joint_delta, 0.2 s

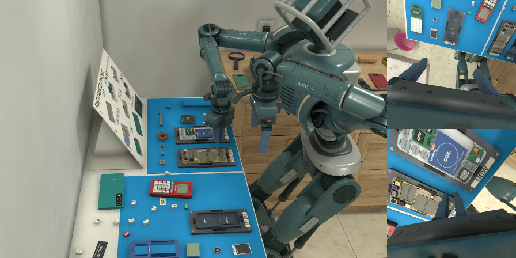R joints 89 26 -104 122 -99 78 -35, 323 -57 43, 0 0 -100, -75 -66 0, 14. L joints 10 121 20 126 133 -94 40, 277 311 319, 0 0 -100, 0 -100 0, 110. Torso joints 353. Base. Camera 556 1292 1032, -8 -82 -57, -100 8 3

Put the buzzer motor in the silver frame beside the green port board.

R505430493452512488266499 L500498498502498502501500 T502 B500500500
